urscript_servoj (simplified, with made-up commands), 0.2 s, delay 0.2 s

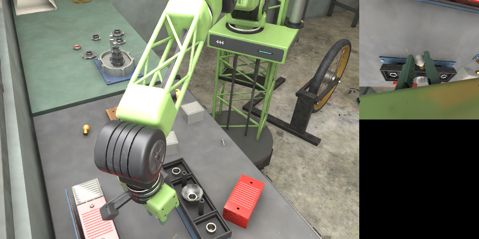R joints -8 64 48 4 78 20, 1089 161 976, -19 5 -98, -24 -97 0, 23. Torso joints 706. Base. Camera 1406 380 1566, -68 -36 -64, -47 88 0
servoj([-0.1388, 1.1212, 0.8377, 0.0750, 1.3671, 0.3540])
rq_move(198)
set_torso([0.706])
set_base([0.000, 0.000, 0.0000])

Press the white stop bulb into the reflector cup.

servoj([-0.1810, 0.9619, 1.1519, -0.0049, 0.9359, 0.0152])
rq_move(213)
set_base([0.000, 0.000, 0.0003])
